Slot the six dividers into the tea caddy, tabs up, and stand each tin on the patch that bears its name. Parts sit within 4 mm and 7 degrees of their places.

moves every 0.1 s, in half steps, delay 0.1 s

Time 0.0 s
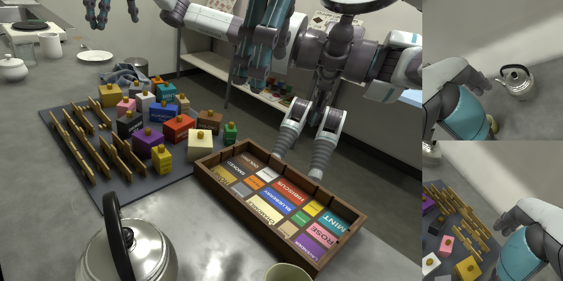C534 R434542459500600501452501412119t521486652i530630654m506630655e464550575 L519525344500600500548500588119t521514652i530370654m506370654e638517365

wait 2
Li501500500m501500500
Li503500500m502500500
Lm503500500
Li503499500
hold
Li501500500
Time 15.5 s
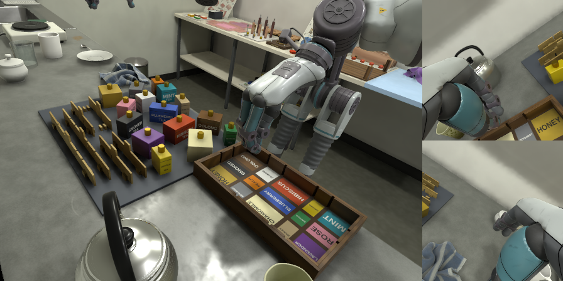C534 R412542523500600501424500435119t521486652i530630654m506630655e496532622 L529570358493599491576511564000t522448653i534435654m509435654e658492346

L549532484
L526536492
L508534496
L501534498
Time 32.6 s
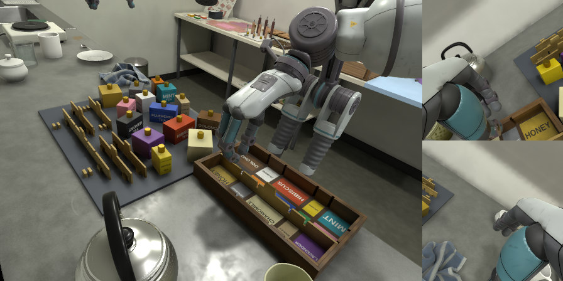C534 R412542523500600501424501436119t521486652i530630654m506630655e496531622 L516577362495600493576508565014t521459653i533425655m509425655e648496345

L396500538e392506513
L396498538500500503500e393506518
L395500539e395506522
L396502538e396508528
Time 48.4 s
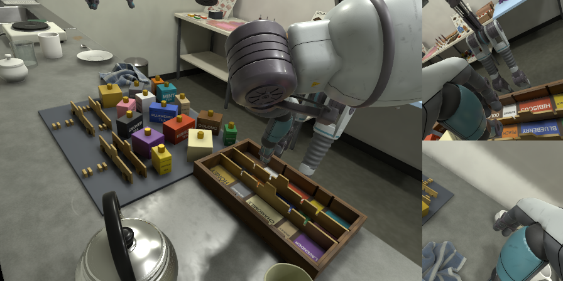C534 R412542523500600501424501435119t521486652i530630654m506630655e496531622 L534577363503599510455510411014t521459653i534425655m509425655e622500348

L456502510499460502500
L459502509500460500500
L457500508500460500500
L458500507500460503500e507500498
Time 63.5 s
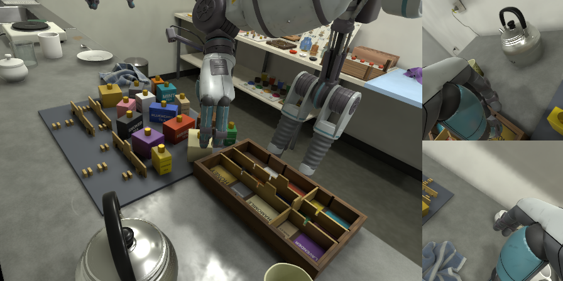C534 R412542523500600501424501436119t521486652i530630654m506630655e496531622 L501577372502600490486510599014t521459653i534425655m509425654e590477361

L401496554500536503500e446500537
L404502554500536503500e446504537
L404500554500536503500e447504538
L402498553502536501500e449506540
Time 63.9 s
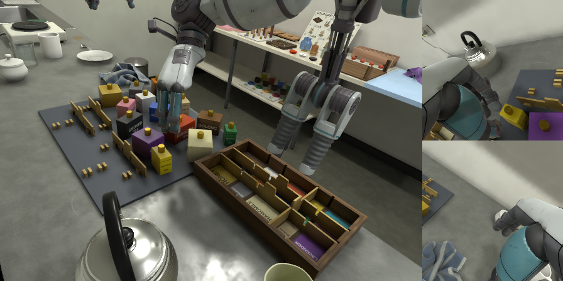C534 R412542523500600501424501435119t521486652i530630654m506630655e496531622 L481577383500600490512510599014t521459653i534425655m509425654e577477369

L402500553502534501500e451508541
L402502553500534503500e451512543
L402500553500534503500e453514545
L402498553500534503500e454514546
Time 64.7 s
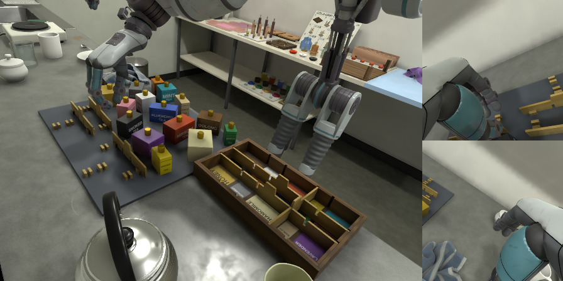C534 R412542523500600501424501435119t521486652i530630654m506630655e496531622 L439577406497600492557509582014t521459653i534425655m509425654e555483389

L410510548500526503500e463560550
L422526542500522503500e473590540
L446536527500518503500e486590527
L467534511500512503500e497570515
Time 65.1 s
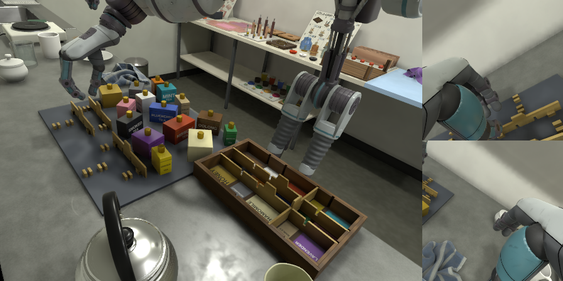C534 R412542523500600501424501436119t521486652i530630654m506630655e496531622 L420580416496600493572508569014t521459653i534425655m509425654e547495401

L484532501500508503500e505558506
L496532499e507554500
L500518497e508532496
Le505512496
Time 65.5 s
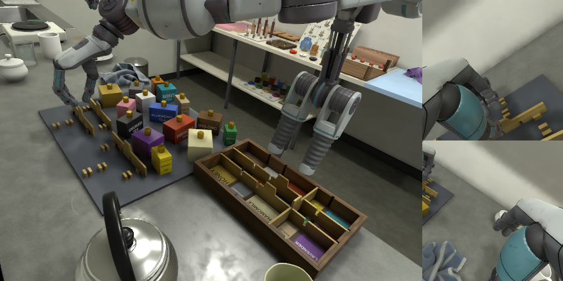C534 R412542523500600501424501435119t521486652i530630654m506630655e496531622 L415586418495600494576508564014t521459653i534425655m509425654e546507403

hold
hold
hold
hold
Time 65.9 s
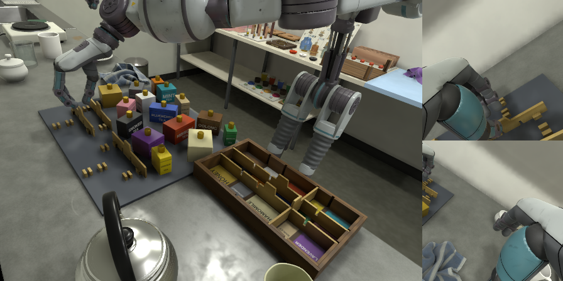C534 R412542523500600501424501435119t521486652i530630654m506630655e496531622 L415587418494600494576509564014t521459653i534425655m509425654e547509403

L497504500499502502500
L497510500e502520504
L497520500e504532505
L498524499e502534507
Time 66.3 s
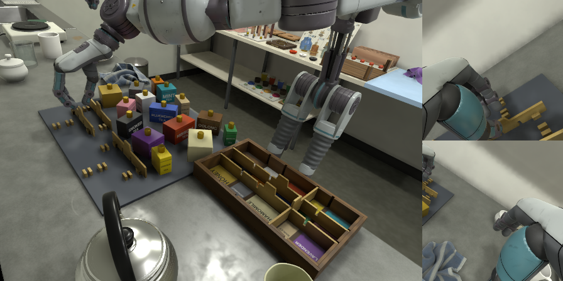C534 R412542523500600501424501435119t521486652i530630654m506630655e496531622 L415588418493600493577509564014t521459653i534425655m509425654e547511403

L500524500e504530505
L500516500e504524505
Le502514504
L500504500
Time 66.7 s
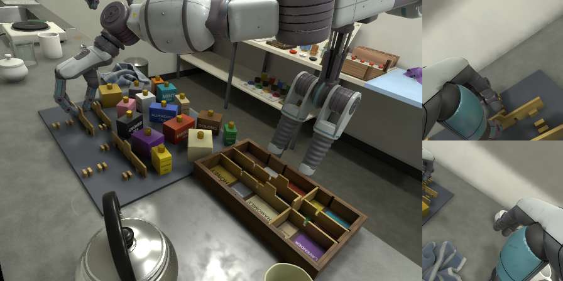C534 R412542523500600501424501435119t521486652i530630654m506630655e496531622 L415592418494600493577509564014t521459653i534425655m509425654e548517404

hold
hold
Lt500499500i500502500m500501500
L500500500500498500500t500496500i500505500m500505500e502512501
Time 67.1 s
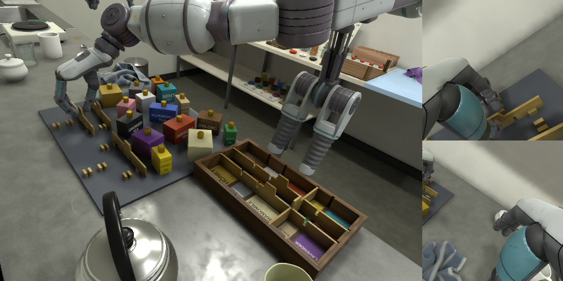C534 R412542523500600501424501435119t521486652i530630654m506630655e496531622 L415593418493600493577509564014t521459653i534425655m509425654e548517405

Li500505500
Lt500496500i500506500m500505500
Lt500496500i500506500m500505500
Li500506500m500505500
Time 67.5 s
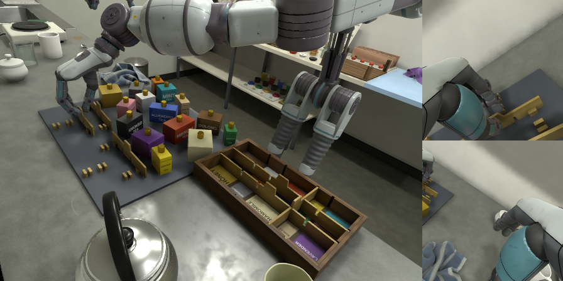C534 R412542523500600501424501435119t521486652i530630654m506630655e496532622 L415593418493600493576510564004t521455653i534431655m509431654e548519405

Lt500501500i500502500m500502500
Lt501497499i499502499m500500499
L500498500t501493497i499503498m500501498
L500490500t501490497m500502498e504508498
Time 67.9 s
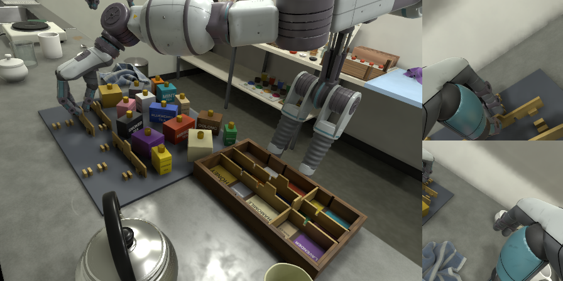C534 R412542523500600501424501435119t521486652i530630654m506630655e496531622 L415593418493600493576509564002t521455653i534434655m509433654e548519405

L500468500i499504498
L500450500m500503499
L501428498
L508426499
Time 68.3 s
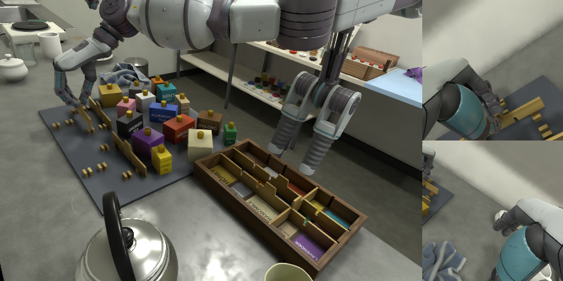C534 R412542523500600501424500435119t521486652i530630654m506630655e496531622 L415585418493600493576510564000t521453652i534434654m509432654e548518404

L520438493500502500500m499504498e515466462
L539456481500506500500e531474444
L568474468501518498500e562486412
L592480458501530498500e591492388
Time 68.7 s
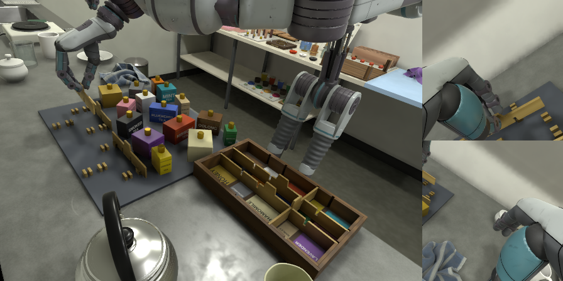C534 R412542523500600501424501435119t521486652i530630654m506630655e496532622 L421573416493599493578510562000t521453652i534433654m509433654e552512396

L607492452501538498500e608496383
L606498453503540500500e612498394
L598502457503540500500e610496410
L593502461501542498500e608494423
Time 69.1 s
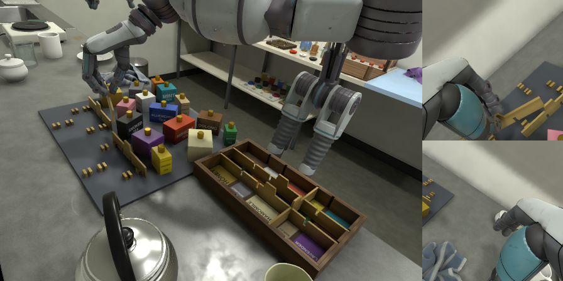C534 R412542522500600501424500435119t521486652i530630654m506630655e496532622 L442571407491599495591511539000t521453652i534433654m508433654e573510373

L590502462501542498500e604490432
L590504462502542497500e602488438
L588502460502542497500e598486447
L588500460503542500500e597482455
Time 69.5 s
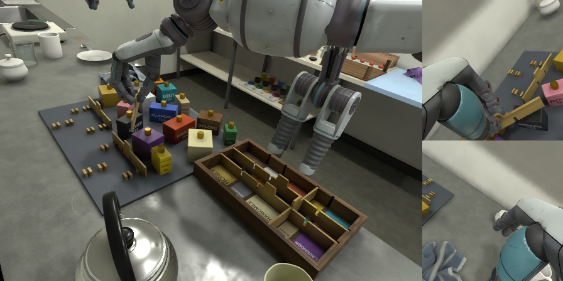C534 R412542523500600501424500435119t521486652i530630654m506630655e496532622 L461572400490600497599510510000t521453652i534433654m508433654e595509359

L585498461503540500500
L585502461501540498500
L584504462501542498500
L585502461501542498500
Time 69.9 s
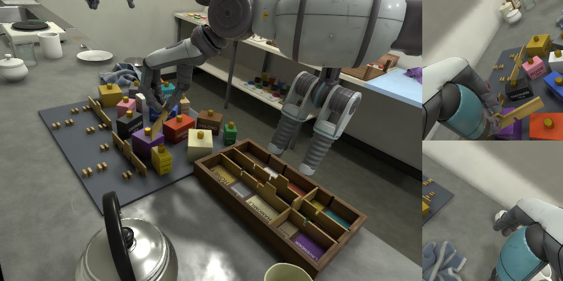C534 R412542523500600501424500435119t521486652i530630654m506630655e496532622 L479571392490599500598510481000t521453652i534433654m508433654e615505351

L587500462504542498500
L588502460504540498500
L592502458501540498500e574510490
L593502457501542498500e572508493
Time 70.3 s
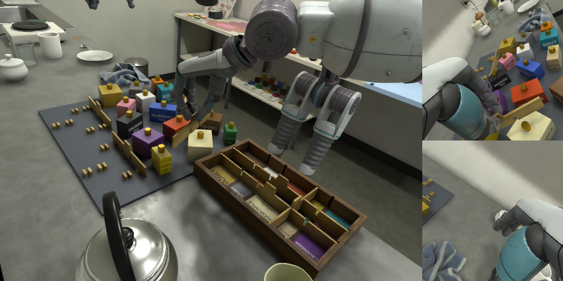C534 R412542523500600501424500435119t521486652i530630654m506630655e496532622 L498571384490599504588510454000t521453652i534433654m508433654e632506347

L599502456501542498500
L599504456501540498500
L594516459502534497500
L580528464502526497500e548508503
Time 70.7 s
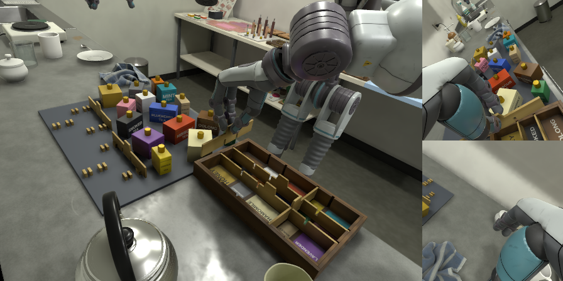C534 R412542523500600501424500435119t521486652i530630654m506630655e496532622 L518572376492599506571510430000t521453652i534433654m508433654e648508346

L553536474500516497500
L528538486
L512540494
L502536497
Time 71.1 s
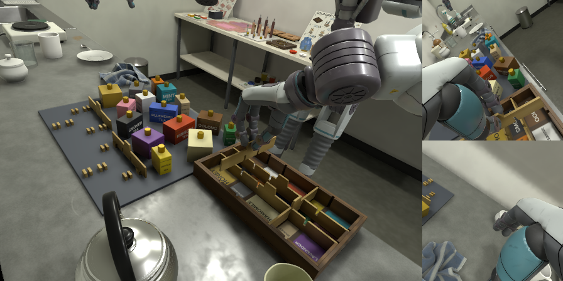C534 R412542523500600501424501435119t521486652i530630654m506630655e496531622 L529579372493600507564510424000t521453652i534433654m508433654e656510347

L500522500
L500510500
hold
hold
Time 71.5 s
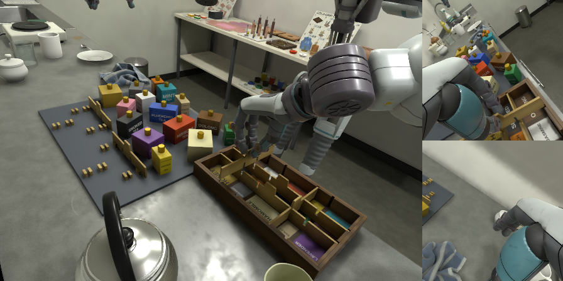C534 R412542523500600501424501435119t521486652i530630654m506630655e496531622 L529583372494600507564509424000t521453652i534433654m508433654e656512348

L500504503498496499500
L499506504496494499500
L500506503
L500506500
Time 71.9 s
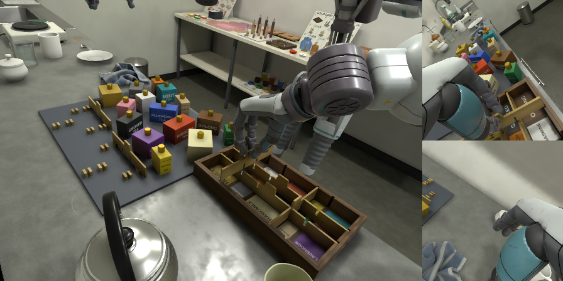C534 R412542523500600501424501435119t521486652i530630654m506630655e496531622 L529584372494600505566507425000t521453652i534433654m508433654e656512348

L500510500
L499510502
L500506500
L500502500
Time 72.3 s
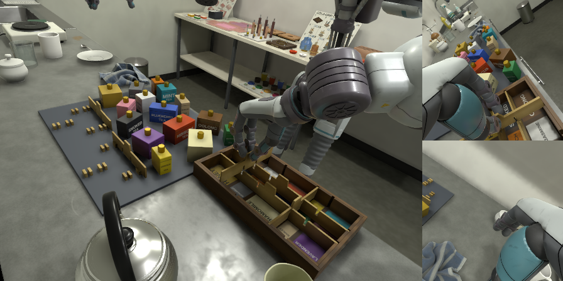C534 R412542523500600501424501435119t521486652i530630654m506630655e496531622 L529586372494600505566508425000t521453652i534433654m508433654e656513348

hold
hold
L500502500
L500508500
L500512500
